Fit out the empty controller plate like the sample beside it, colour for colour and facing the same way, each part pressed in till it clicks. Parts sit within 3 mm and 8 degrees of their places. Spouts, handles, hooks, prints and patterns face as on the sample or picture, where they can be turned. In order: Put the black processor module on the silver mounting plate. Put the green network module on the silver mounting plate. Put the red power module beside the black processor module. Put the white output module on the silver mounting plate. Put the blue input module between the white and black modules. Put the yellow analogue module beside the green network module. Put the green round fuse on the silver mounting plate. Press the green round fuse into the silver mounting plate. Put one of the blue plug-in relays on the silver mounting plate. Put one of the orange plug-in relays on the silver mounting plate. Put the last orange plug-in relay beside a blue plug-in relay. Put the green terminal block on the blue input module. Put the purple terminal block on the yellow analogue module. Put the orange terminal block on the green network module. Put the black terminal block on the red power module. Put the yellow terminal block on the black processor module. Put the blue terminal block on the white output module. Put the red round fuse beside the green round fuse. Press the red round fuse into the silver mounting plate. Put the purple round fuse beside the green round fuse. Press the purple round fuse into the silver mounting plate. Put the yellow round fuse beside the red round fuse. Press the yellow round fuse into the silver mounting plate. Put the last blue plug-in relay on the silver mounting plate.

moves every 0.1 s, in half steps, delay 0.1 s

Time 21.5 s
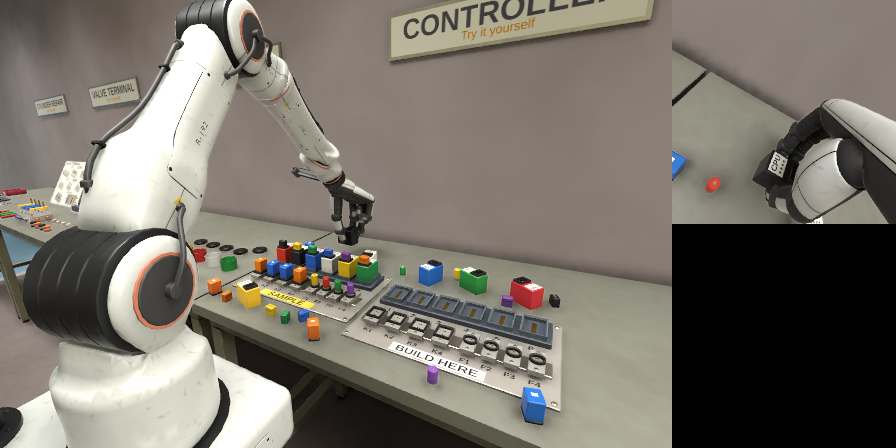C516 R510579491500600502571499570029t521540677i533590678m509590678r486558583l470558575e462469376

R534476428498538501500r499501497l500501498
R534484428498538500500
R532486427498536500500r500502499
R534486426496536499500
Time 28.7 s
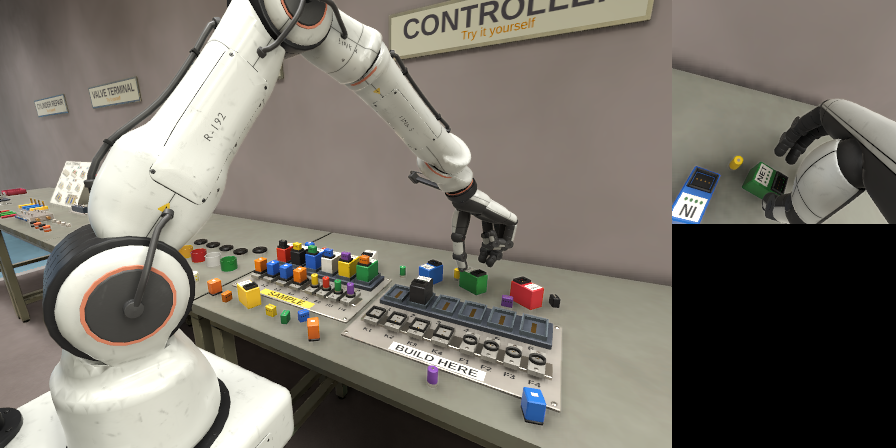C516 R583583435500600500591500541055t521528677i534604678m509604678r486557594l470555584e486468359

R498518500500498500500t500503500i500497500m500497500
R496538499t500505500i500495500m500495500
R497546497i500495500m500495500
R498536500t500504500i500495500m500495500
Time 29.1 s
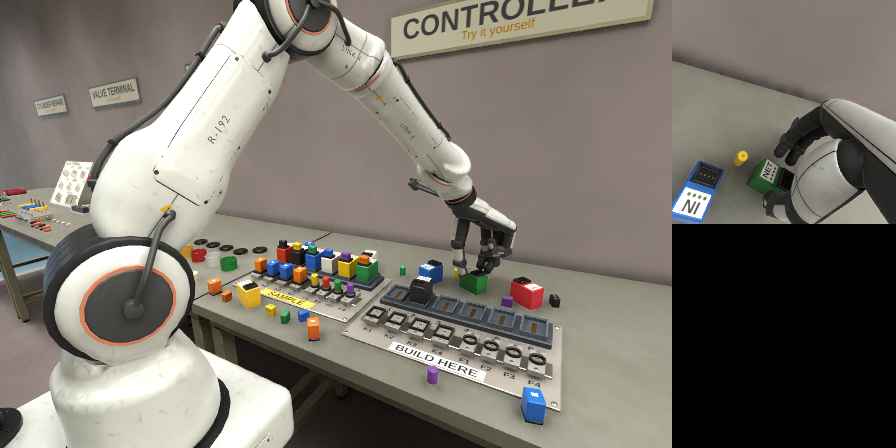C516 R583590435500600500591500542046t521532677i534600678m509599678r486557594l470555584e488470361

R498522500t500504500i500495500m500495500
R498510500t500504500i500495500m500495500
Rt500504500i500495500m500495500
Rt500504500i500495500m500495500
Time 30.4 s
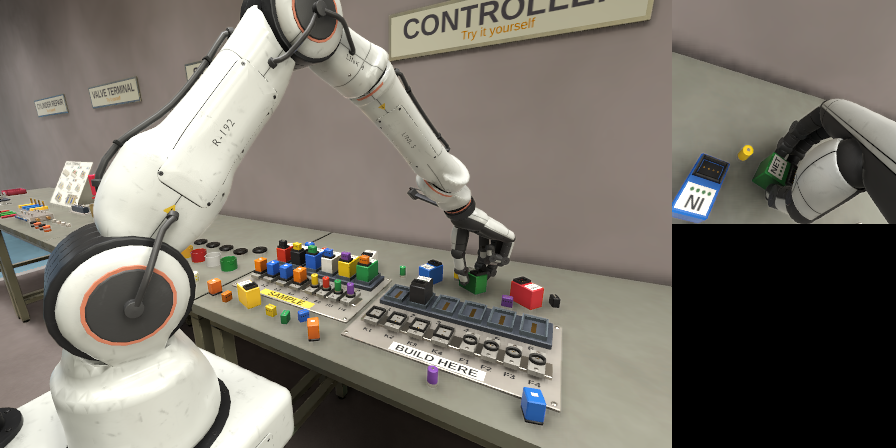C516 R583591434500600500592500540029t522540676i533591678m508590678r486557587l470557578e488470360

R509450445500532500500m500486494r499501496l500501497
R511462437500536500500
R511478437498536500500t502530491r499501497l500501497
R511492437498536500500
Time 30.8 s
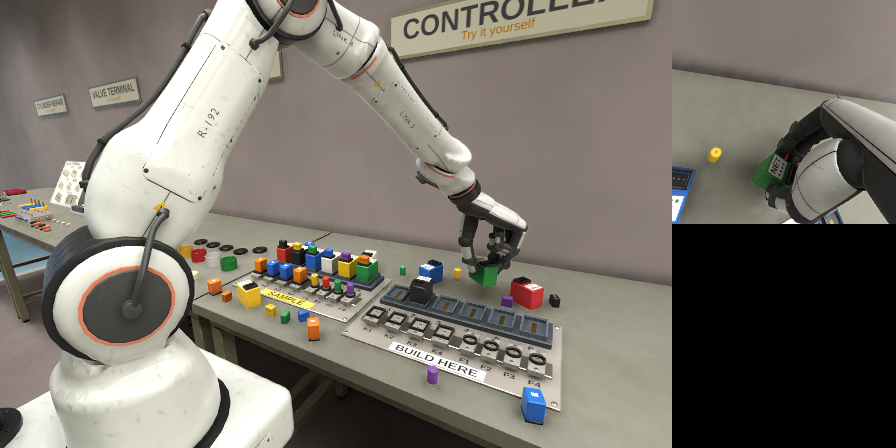C516 R585582422500600501599500517029t522540676i533590678m509590678r486557583l470558574e484465355

R511496435498536500500r500502498l500501498
R510500434498538500500
R510500434498538500500
R511502435498538501500r499502499
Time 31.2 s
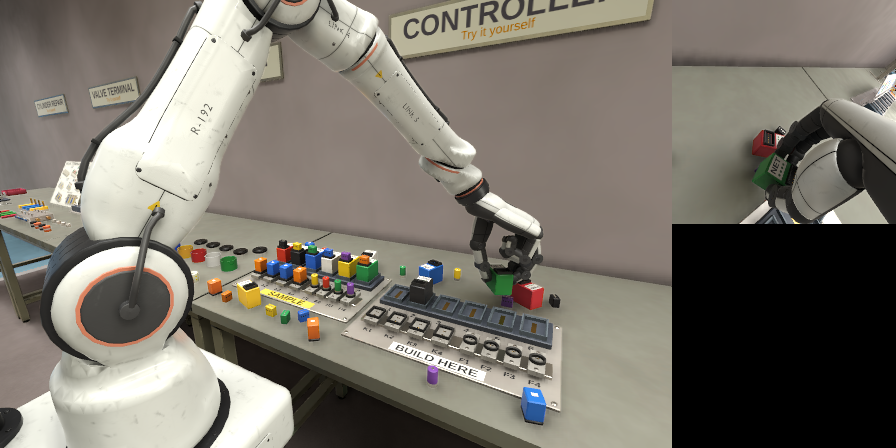C516 R587582410501600501600499493029t521540676i533590678m509590678r486559580l469559572e483464354

R511502435498536501500
R510502434498538500500
R509500436498536500500
R510504443498532500500
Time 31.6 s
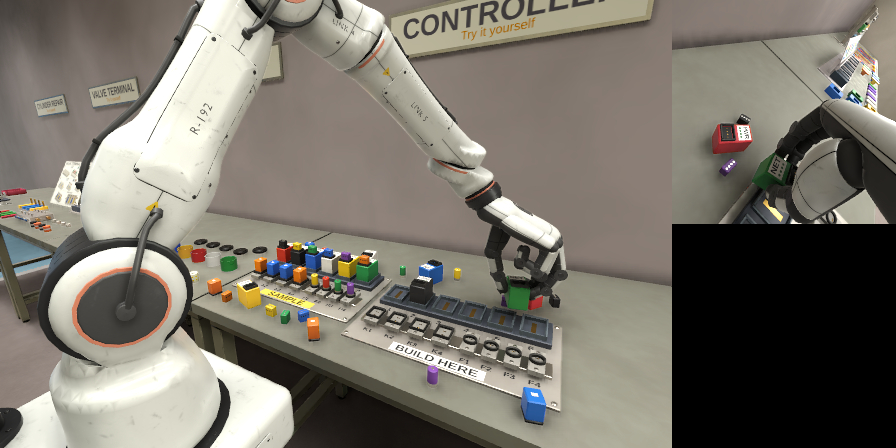C516 R590582394501600501592500462029t521540676i533590678m509590678r485561580l469559572e485464352

R510506451498528500500
R505506464498520501500
R501506478498512501500
R500504490498506500500
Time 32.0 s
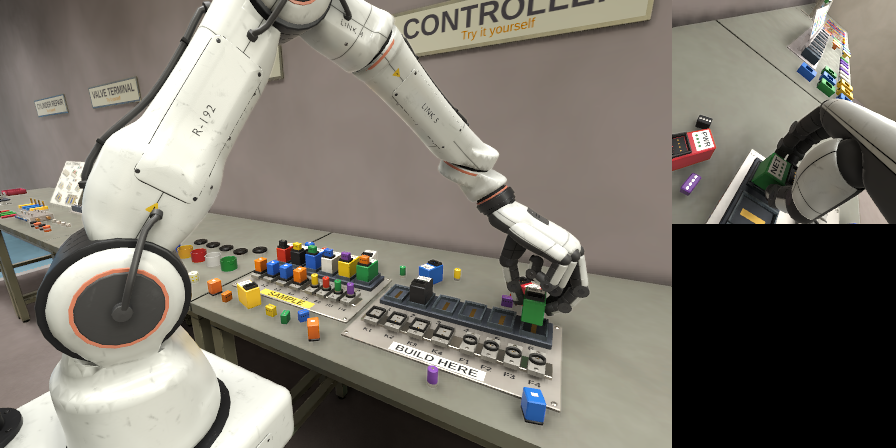C516 R592583386500600501585500447029t521540676i533590678m509590678r485561580l469559572e487465351

hold
hold
hold
R498506500498498500500
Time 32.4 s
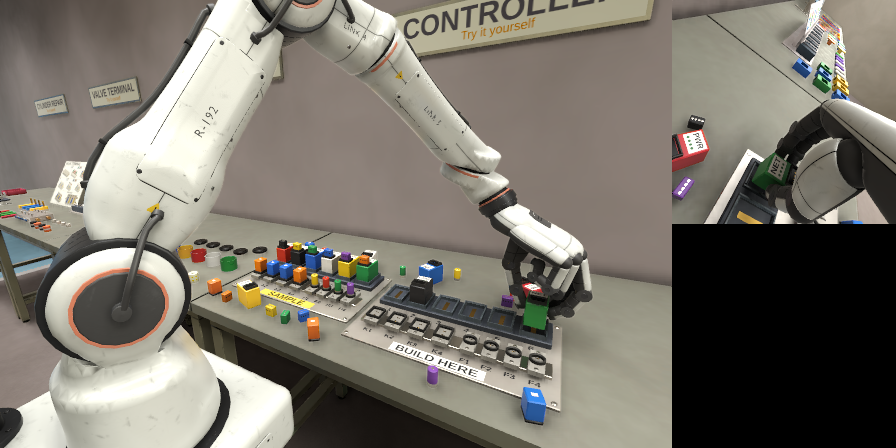C516 R592584385501600500583499444029t521540676i533590678m509590678r485561580l469559572e487466352

R498516501498496500500
R498526501
R498530500
R495534497
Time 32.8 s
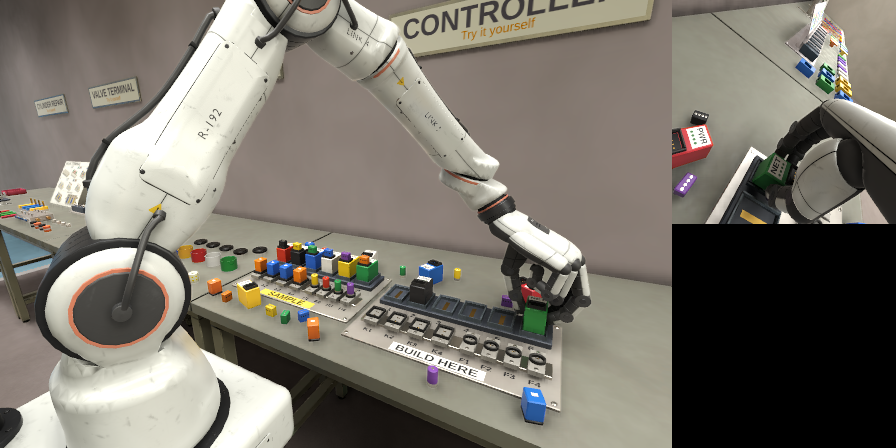C516 R592588385501600499584498446029t521540676i533590678m509590677r485561580l469559572e489467353

R493540496
R493538494
hold
hold
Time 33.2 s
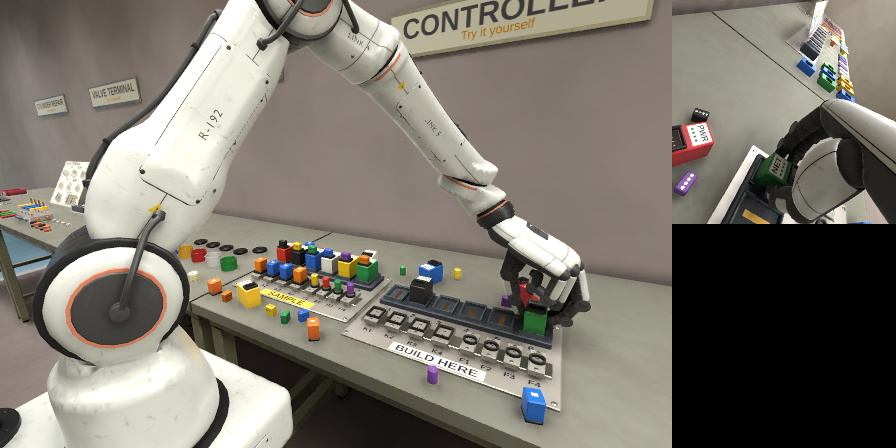C516 R592589385502600499584498446028t521540676i533590678m509590677r485561580l469559572e490468353

R493518496500500502500t502515496i499493498m500493498
R493508496t501500500i500499500m500499500
R495504497t500499500i500501500m500501500
R494500499t499499500i500501500m500501500
R496498499t499498500i500501500m500501500
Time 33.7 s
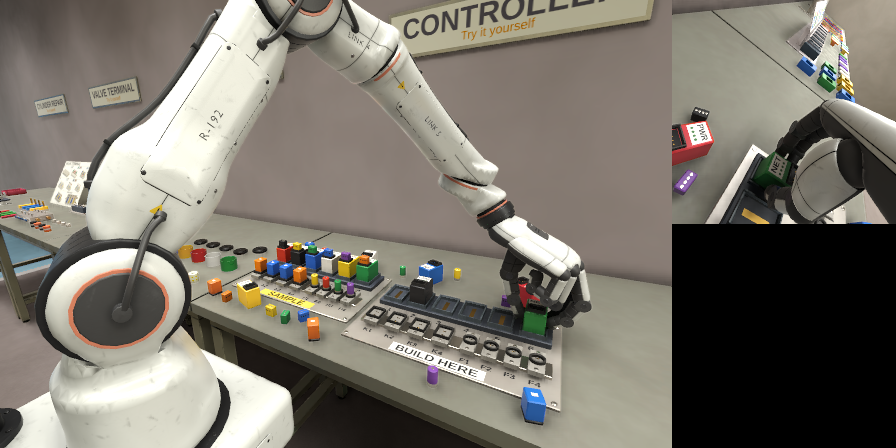C516 R592589385501600499584499446032t522538676i533592678m509592677r485561580l469559572e489467353

R496492499t499497500i500502500m500502500
R498474500500496500500t500492500i500509500m500509500r500499502l501498505
R500454502500490500500t500488500i500516499m499517500r500497509
R502442507500480500500t500485500i500518500m500518500r500499507l501498508
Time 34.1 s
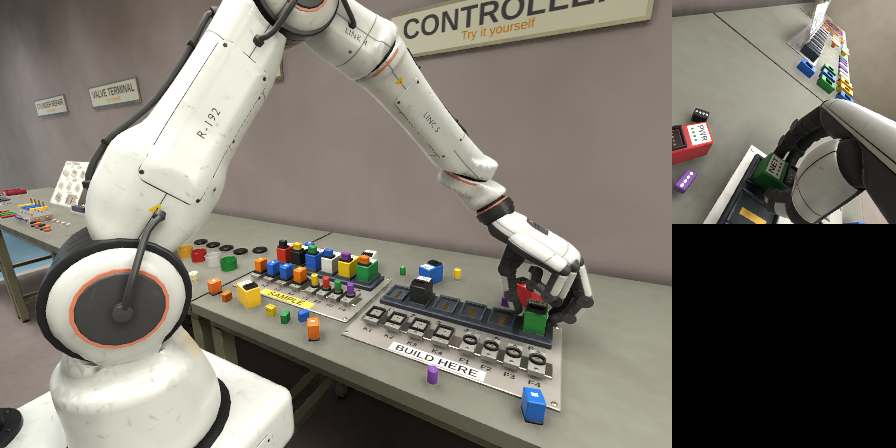C516 R592585385501600499586499449051t521530676i534603678m509603678r485559584l469557576e487465351

R505444512500472500500t500487500i500513500m500513500r500499503l501499506
R505462514500466500500r500500503l501499506
R505486514502464500500l500500503
R505498515502464500500r500500503l500500502
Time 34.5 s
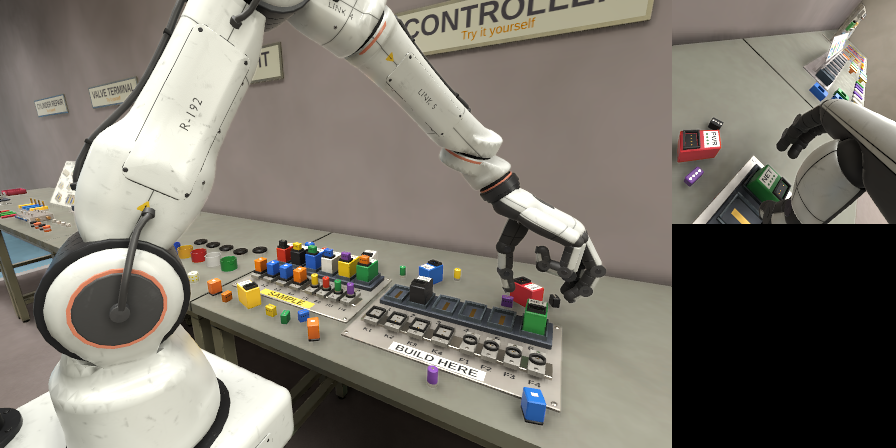C516 R593577388501600499596499471077t521518676i534615678m509615677r486558590l469556583e483462347

R506498516502464500500r500500503l501500501
R506496516502462499500
R505498514502462499500r500499502
R505500514502462500500
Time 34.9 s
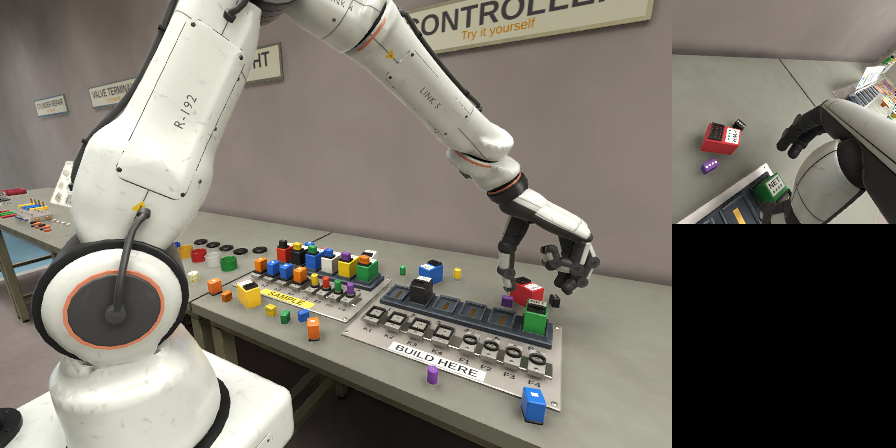C516 R595577392501600499600499500077t521517676i534615678m509616677r486558592l470556584e483461345

R505500514502464500500r500499501
R505498515502466500500
R505498514502466500500
R505498512502466499500
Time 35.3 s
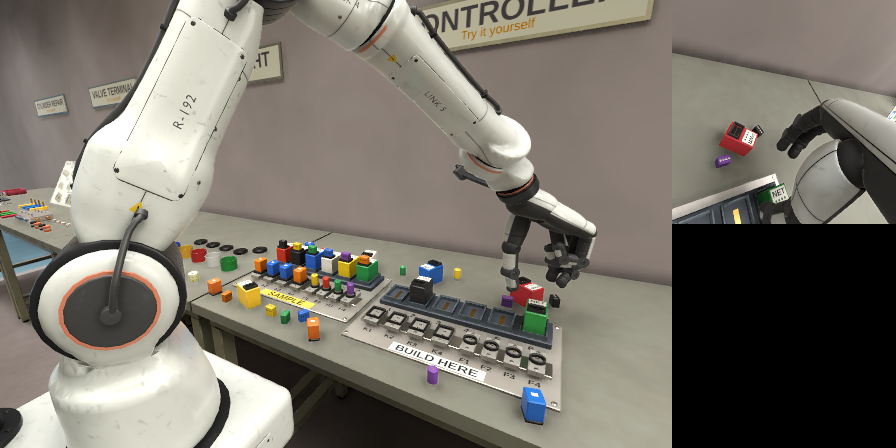C516 R596577395500600499596500527077t521517676i534615678m509616677r486557593l470556584e485462343

R505498512502468499500
R505500512502470500500
R505500514502470500500
R505500515502468500500
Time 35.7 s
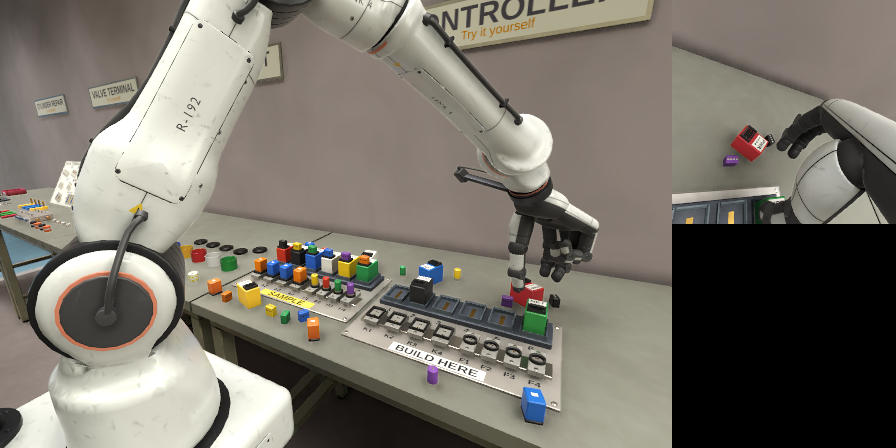C516 R598577398501600499587500549077t521517676i534615678m509616677r486557593l470556584e488463343

R505498515502464500500
R504498517502462500500
R504498517502464500500
R505500515503464503500
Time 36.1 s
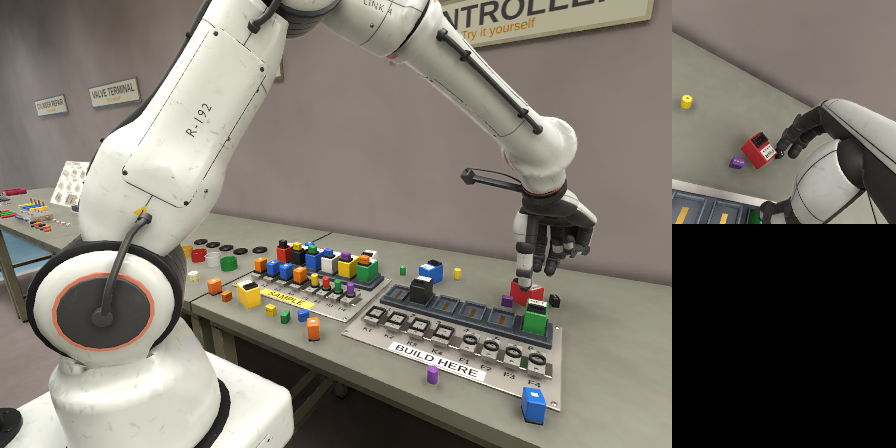C516 R599577402501600499570500571077t521517676i534615678m509616677r486557593l470556584e493466343

R505500515503462503500
R504500517502462500500
R504498517502464500500
R505498515501464502500
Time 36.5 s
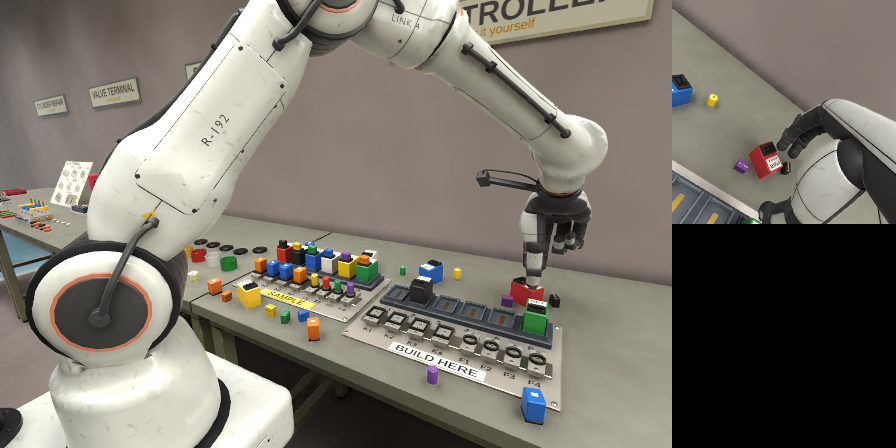C516 R601577406501600500547500588077t521517676i534615678m509616677r486557593l470556584e500472343

R505500514501464502500
R505504515502464500500
R505506515502464500500
R505508515500466500500
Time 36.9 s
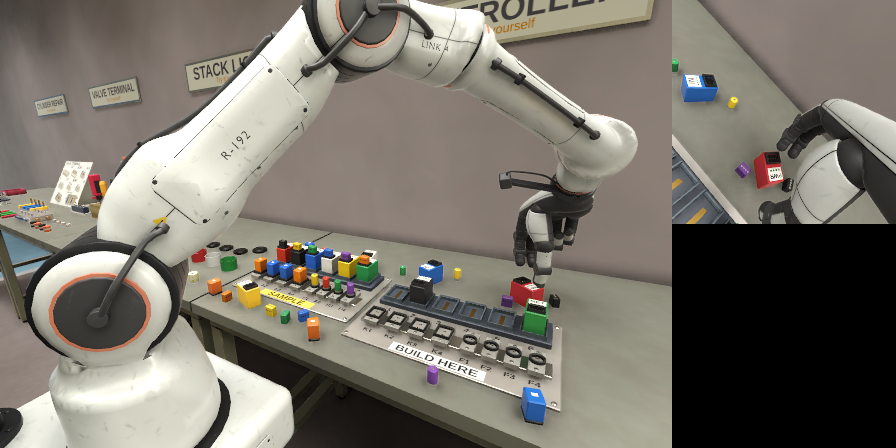C516 R602577409501600500524500597077t521517676i534615678m509616677r486557593l470556584e506477345

R505510514500466502500
R503508513501468502500
R503508513502470500500
R503508513500470500500
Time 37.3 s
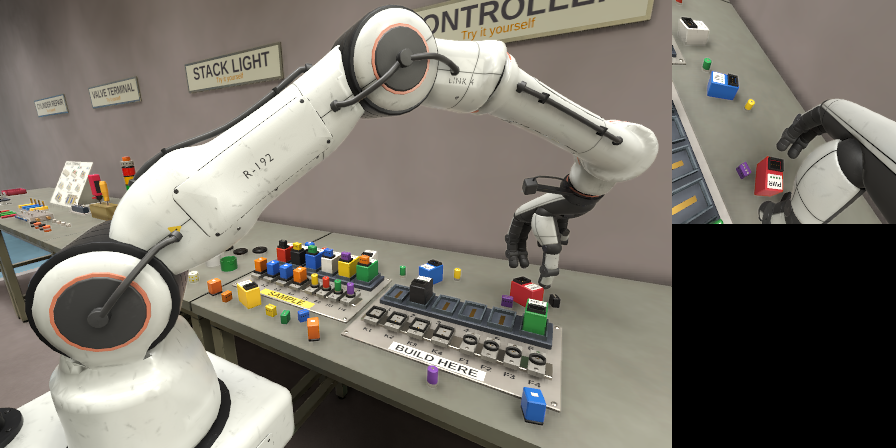C516 R604580412501600500496500600077t521517676i534615678m509616677r486557593l470556584e515490348

R503508513500470500500
R504508511500472502500
R504508511500476502500
R502510511500478500500
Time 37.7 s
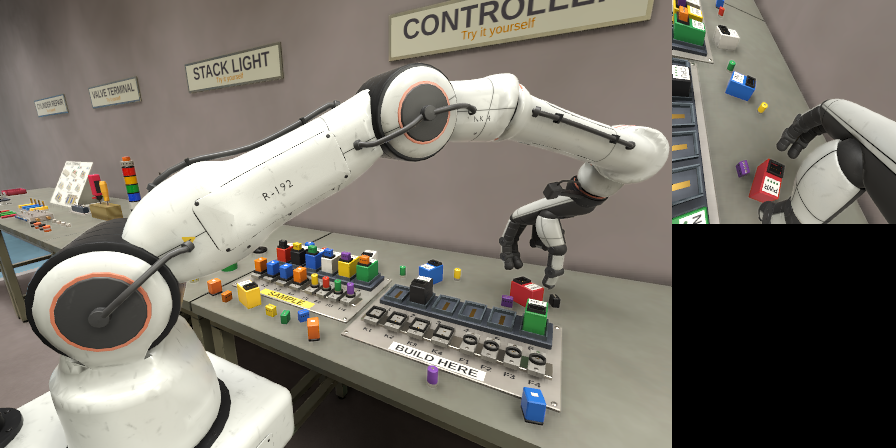C516 R605582415500600500474500597077t521517676i534615678m509616677r486557593l470556584e522504351

R500506508500484500500
R499504504500490500500
hold
hold
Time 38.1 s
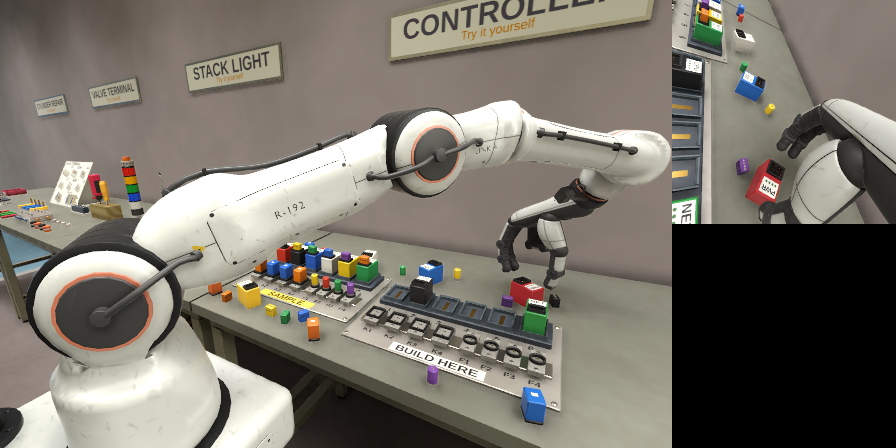C516 R606583416500600500465500594077t521517676i534615678m509616677r486557593l470556584e524511353

hold
hold
R498516500t500504500i500497500m500497500
R498536500500498500500t500505500i500495500m500495500
R498544500t500505500i500495500
